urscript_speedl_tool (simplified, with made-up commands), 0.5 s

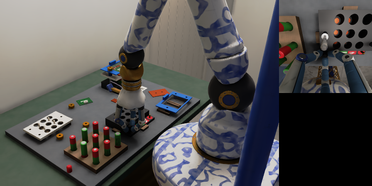R -18 580 819, 0 100 0, 93 0 37, 12, tips 0 -17 147, 13 8 146, -9 4 144. Base. Camera 630, 1 48 88, 100 -2 0

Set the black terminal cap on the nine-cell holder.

speedl(in_tool([0.000, 0.000, 0.000, 0.00, 0.00, 0.00]), a=5)
rq_move(207)
set_thumb([0.000, -0.008, 0.000])
set_index([0.012, 0.007, 0.000])
set_middle([-0.014, 0.010, 0.003])
set_base([0.000, 0.000, 0.000])
